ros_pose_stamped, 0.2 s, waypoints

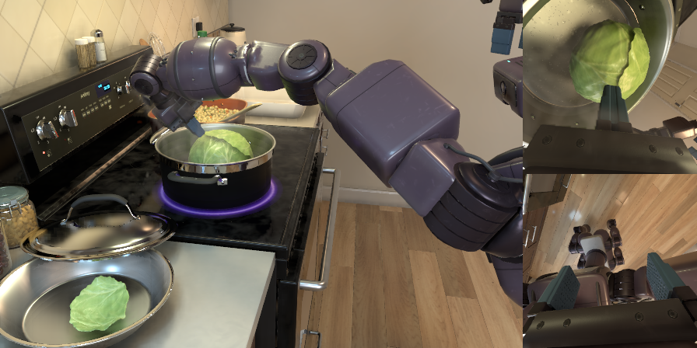R 438 -202 352, 0 0 -100, 0 -100 0, 94. L 847 353 151, -1 -59 -81, 1 -81 59, 0. Camera -149 848 520, 76 -52 -40, -56 -83 1
right_pose: {position: {x: 0.4380, y: -0.2017, z: 0.3515}, orientation: {x: 1.000, y: 0.000, z: -0.001, w: 0.000}}
right_gripper: {position: 0.0940}
left_pose: {position: {x: 0.8473, y: 0.3534, z: 0.1506}, orientation: {x: 0.951, y: 0.001, z: -0.007, w: 0.310}}
left_gripper: {position: 0.0000}

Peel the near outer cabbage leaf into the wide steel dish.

right_pose: {position: {x: 0.4379, y: -0.2017, z: 0.3516}, orientation: {x: 1.000, y: 0.000, z: 0.000, w: 0.000}}
left_pose: {position: {x: 0.8486, y: 0.3500, z: 0.1456}, orientation: {x: 0.950, y: 0.005, z: -0.005, w: 0.311}}
